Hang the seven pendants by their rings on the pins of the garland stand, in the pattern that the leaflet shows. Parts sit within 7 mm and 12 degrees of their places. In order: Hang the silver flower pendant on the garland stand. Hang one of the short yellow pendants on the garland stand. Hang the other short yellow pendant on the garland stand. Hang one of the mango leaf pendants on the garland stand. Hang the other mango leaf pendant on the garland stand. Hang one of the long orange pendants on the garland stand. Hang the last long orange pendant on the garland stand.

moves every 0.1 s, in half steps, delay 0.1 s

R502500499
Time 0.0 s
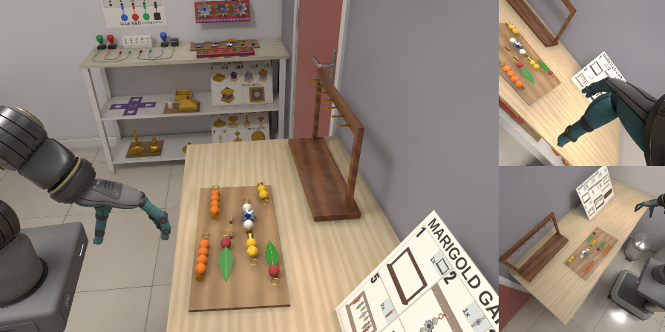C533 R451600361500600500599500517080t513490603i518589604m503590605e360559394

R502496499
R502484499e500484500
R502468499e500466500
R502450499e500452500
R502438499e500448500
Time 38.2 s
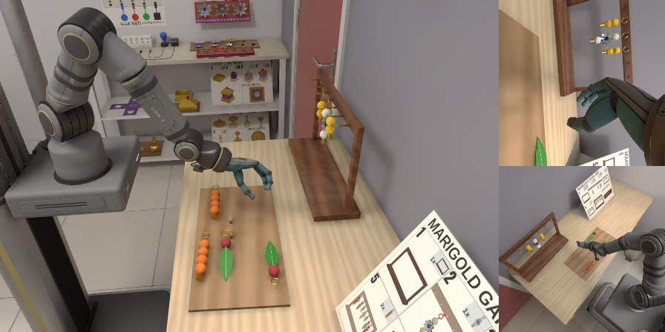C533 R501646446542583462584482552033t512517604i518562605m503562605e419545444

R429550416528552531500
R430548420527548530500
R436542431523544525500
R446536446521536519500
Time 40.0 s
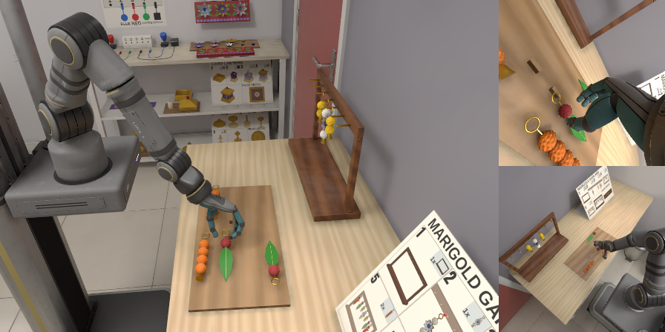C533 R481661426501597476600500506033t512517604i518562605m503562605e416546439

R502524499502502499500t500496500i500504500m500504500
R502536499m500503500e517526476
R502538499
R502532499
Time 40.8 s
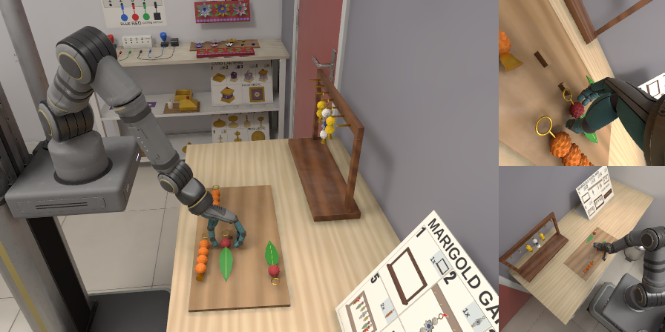C533 R481669426501597477600500505040t512513604i518566605m503566605e420552434

hold
Rt501506500i500494500m500495500
Rt501512500i500489500m500489500
Rt501502500i500498500m500499500
Rt500507499i500497499m500498499
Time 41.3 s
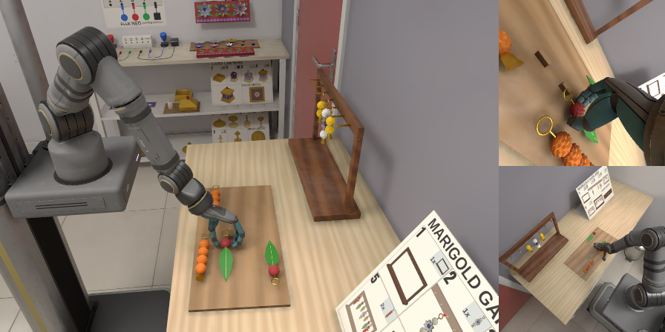C533 R481669426501597477600500505026t513520604i518559605m503559605e420552434

Rt500502500i500496500m500496500
Rt500503500i500496500m500495500
Rt500498500i500501500
Rt500502500i500499500m500501500
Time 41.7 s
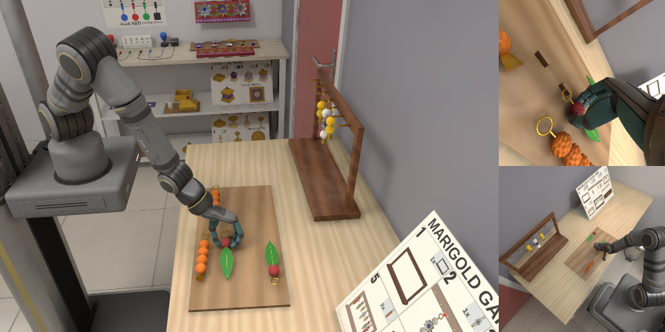C533 R481669426501597477600500505023t513521604i518557605m503556605e420552434

Rt501509498i499495499m500499499
Rt501513497i499491498m500497499
R501494502t501512497
R501484502t501512497i500490497m500496499
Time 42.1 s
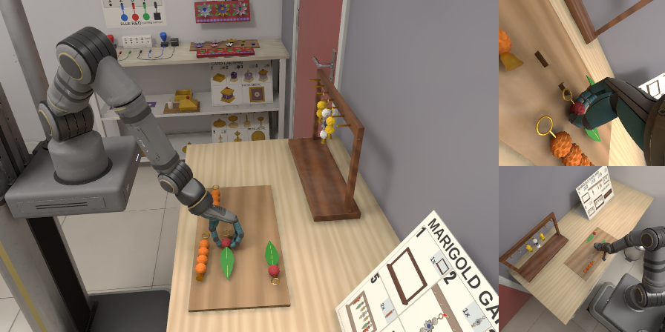C533 R481669426501597477600500505021t513523604i518557605m503556605e420552434

R503464503502502499500
R507440502503506495500
R520422512511518488500i499491498
R540412524519530479500
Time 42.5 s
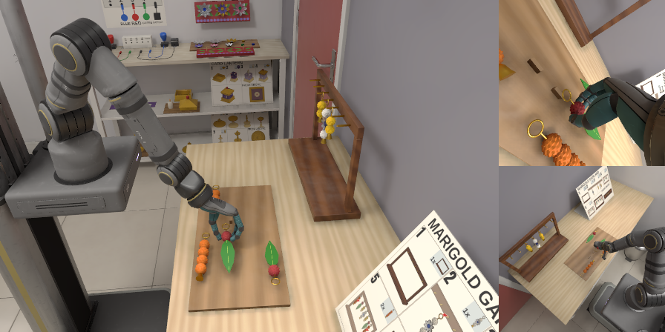C533 R482662426503597478600498502020t512523604i518556605m503555605e417548436

R557418536526540471500
R570426546530544468500
R574438551532546464500t502514496i500490497
R577446554534546462500
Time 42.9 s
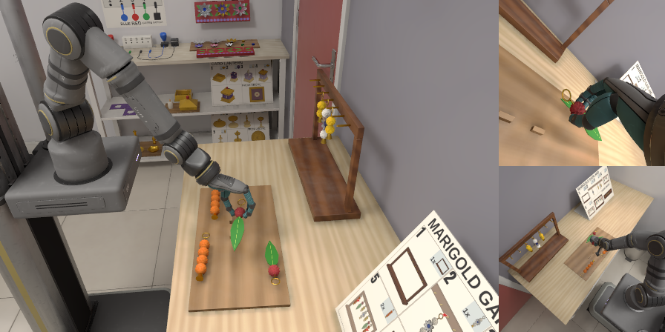C533 R492648433515598491596483478020t512523604i518557605m503555605e413542443

R576454557535546461500
R578458558535544461500e529514505
R578462558535542461500
R576462559537542460500
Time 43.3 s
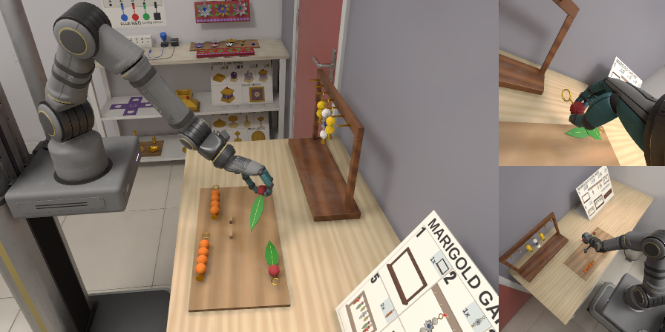C533 R506639444537593505580471448020t513523604i518556605m503555605e416543446

R575464561539542459500
R573464562539540459500
R573464562540540460500
R573464562540538460500
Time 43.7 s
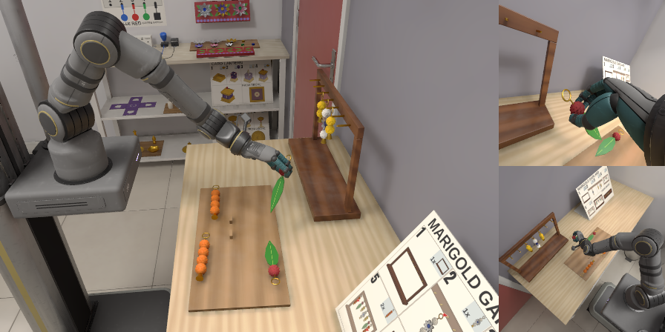C533 R520632454560579513557469423020t512523604i518556605m503555605e424548447

R573462565543538460500
R570462567543538460500
R567462567543538460500
R563462565541536462500e551558531
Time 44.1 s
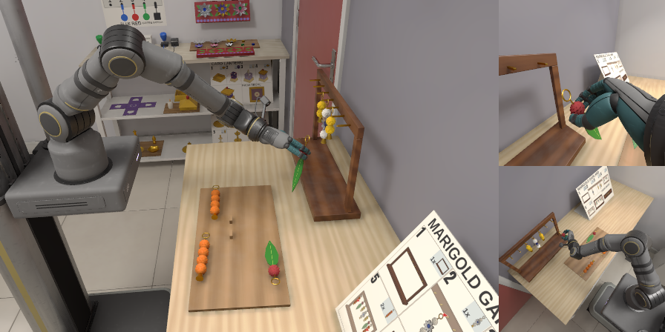C533 R533625466580559514530481407020t512523604i518556605m503555605e433555450

R556464557539532466500
R547466549533526471500
R534474536526520479500
R522484524519514485500
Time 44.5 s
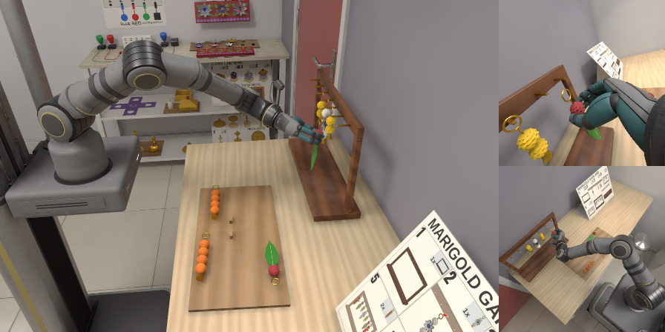C533 R543619476591540509510500400020t512523604i518556605m503555605e441564456

R512492511511508491500
hold
hold
hold
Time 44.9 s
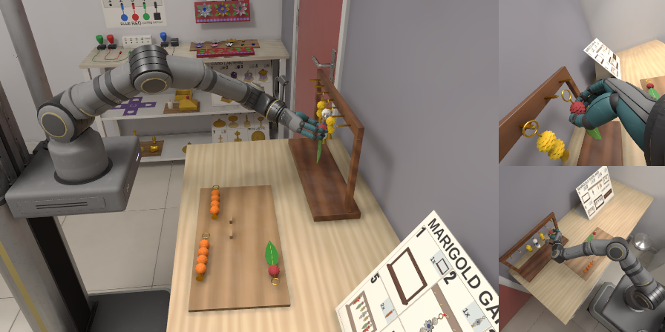C533 R545617478594534507505506400020t512523604i518556605m503555605e443568459

R510498500504498492500
R521498501504498486500
R531500503504498486500
R535500502
R534500501
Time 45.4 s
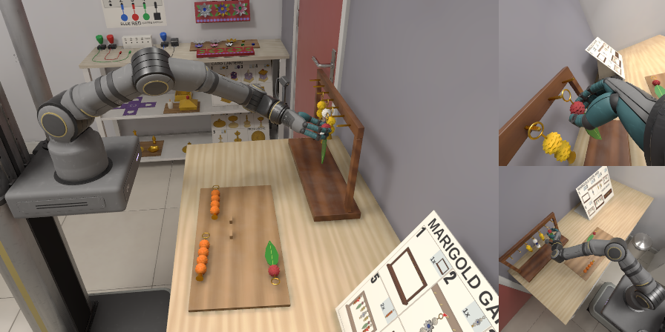C533 R548617478595529508506507400020t512523604i518556605m503555605e444570460

R528502500
R520504499
R513506500
R506506501
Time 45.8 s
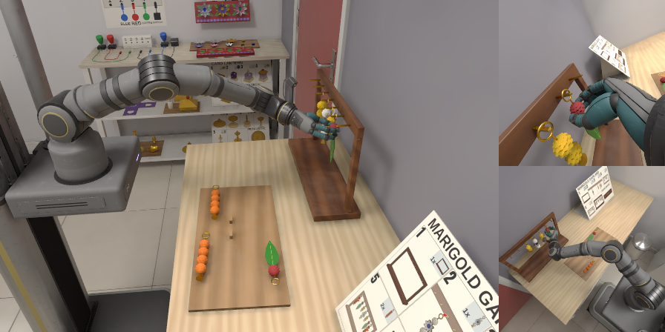C533 R553617479596527508506508400020t512523604i518556605m503555605e446574462

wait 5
R500498497
hold
hold
Rt501507499i499495499m500498500
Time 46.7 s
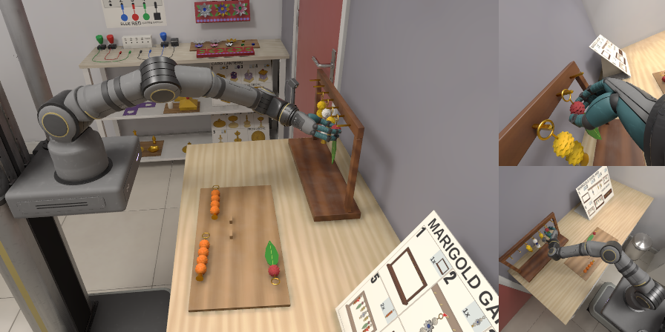C533 R554618479596527508507508401020t512523604i518556605m503555605e446575462

R499500498t500499500i500499500m500499500
Ri500501500m500501500
Rt500499500i500502500m500502500
Rt500499500i500503500m500503500
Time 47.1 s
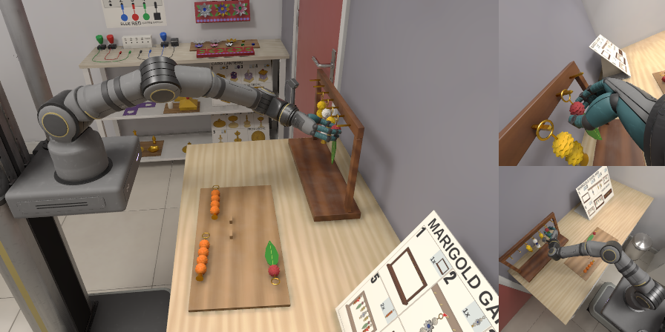C533 R554618479596527508507508401023t512521604i518558605m503556605e446575462

Rt500498500i500503500m500503500
Rt500496500i500503500m500504500
hold
Rm500503500
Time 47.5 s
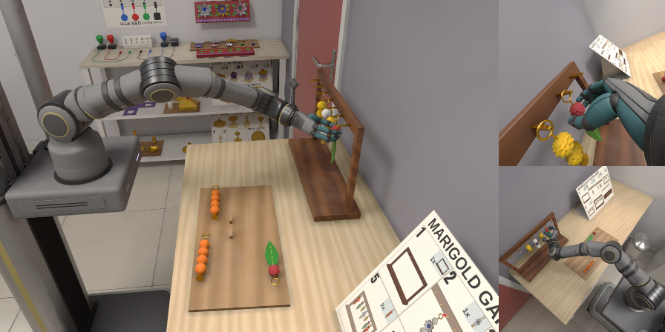C533 R554618479596527508507508401029t512519604i518561605m503560605e446575462

hold
hold
hold
R493498498
R483494498
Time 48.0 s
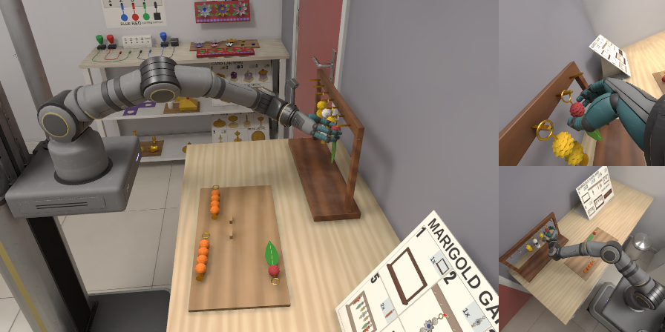C533 R554618479596527508507508401032t512517604i518562605m503562605e446575462

R463488496
R447484494497500503500
R428482484488494507500
R416484473476488514500
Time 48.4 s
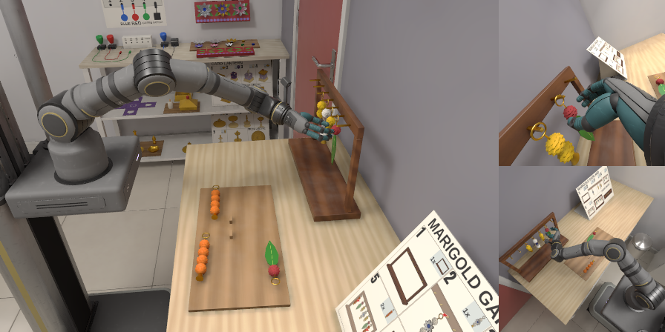C533 R547616478596528508507507400032t512517604i518562605m503562605e444570460

R416492457465480523500
R426502444457474530500
R442514434454470535500
R454520430452468536500e448452467
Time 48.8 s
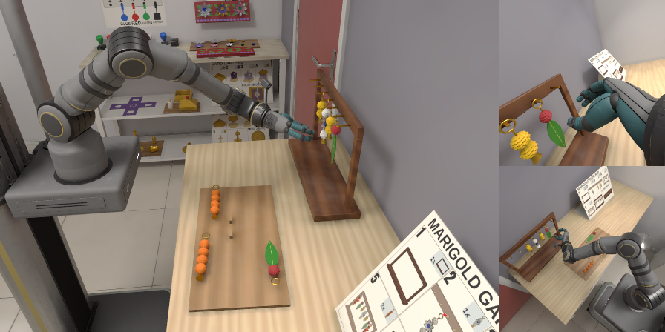C533 R534616471590543513520488403032t512517604i518562605m503562605e435557454

R462528428453468538500e453462471
R468532425455466539500e457470475
R474536423459466541500e462476479
R476538419460464543500
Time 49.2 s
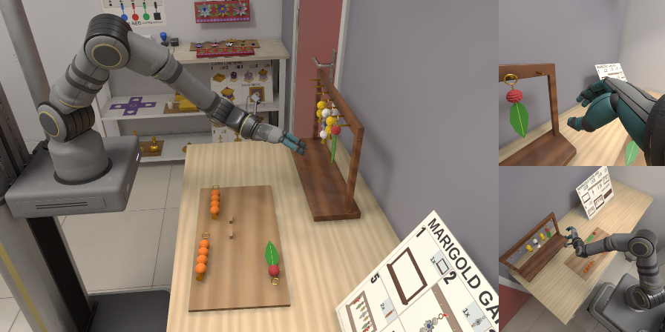C533 R527621458575565514543468416032t512517604i518562605m503562605e427549449

R479542417461464541500
R481546415464462542500
R481548413466462540500
R481552410469460541500
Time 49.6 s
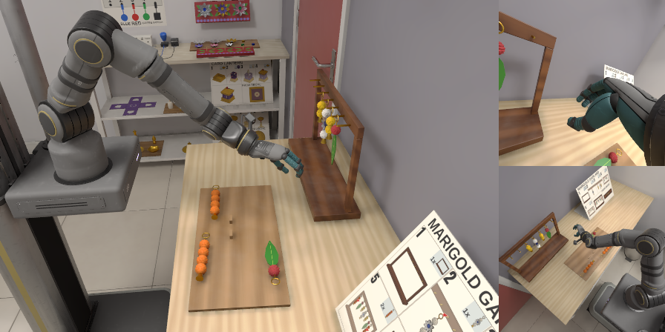C533 R522630444553584511569465436032t512517604i518562605m503562605e422547445

R480556408469458541500
R480560405470458539500
R478564402472456538500
R475568399473456537500
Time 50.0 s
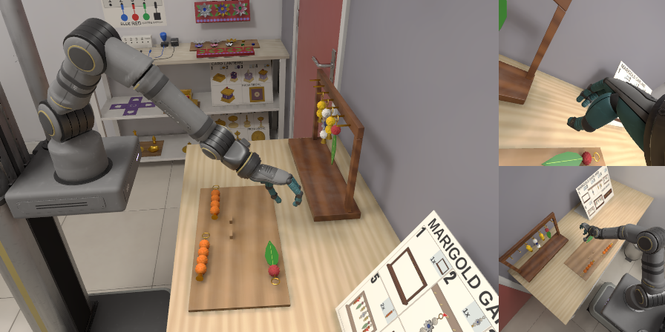C533 R518640428529596504589474462032t512517604i518562605m503562605e422549440

R474572400475456536500
R473572403478458533500
R476566416483462527500
R479558432486468521500
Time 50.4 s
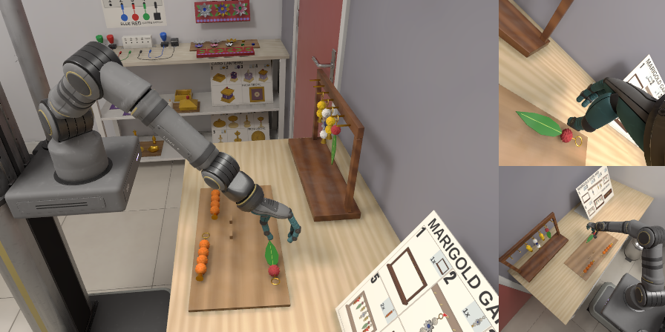C533 R513653411509599494599491490032t512517604i518562605m503562605e424558430

R484544454490478513500
R490530475492486509500
R494516489
hold
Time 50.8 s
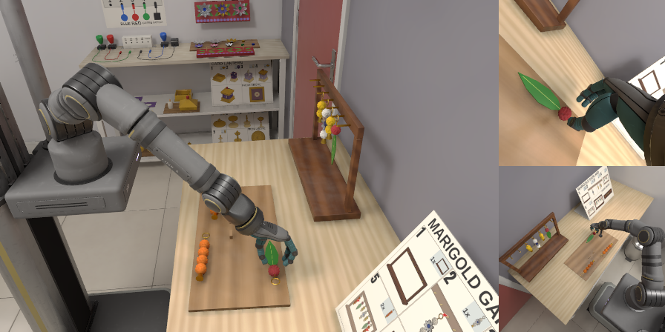C533 R510660403501599489600499504032t512517604i518562605m503562605e424566423

hold
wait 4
R501500502
R503500503
hold
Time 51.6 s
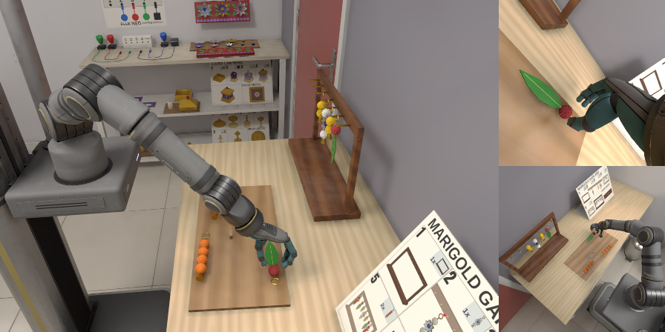C533 R510661403501599489600500504032t512517604i518562605m503562605e424566423

hold
hold
R500510500501500502500t501497500i499502500m501502500
R500522500t501496500i499504500m501504500
R500534500
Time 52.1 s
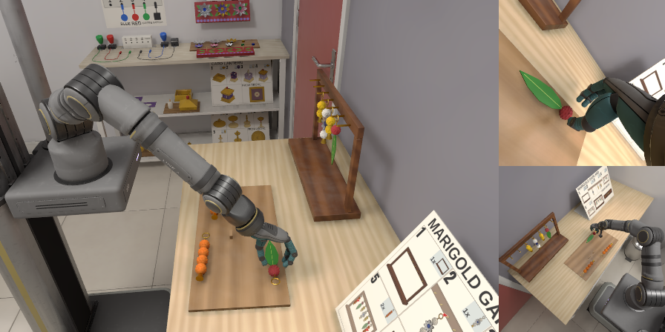C533 R510661403501599489600500504033t512517604i518562605m503562605e424566423

R500536500i500502500m500502500
R500532500t500499500
R500522500
R500512500
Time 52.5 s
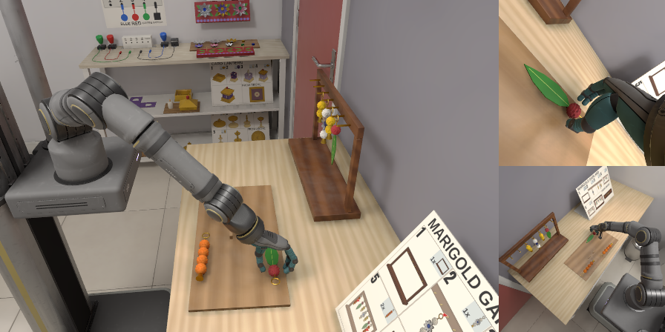C533 R510667403500599489600500504039t513513604i517565605m504566605e426570422

hold
hold
hold
Rt500506500i500494500m500495500
Rt500511500i500488500m500489500
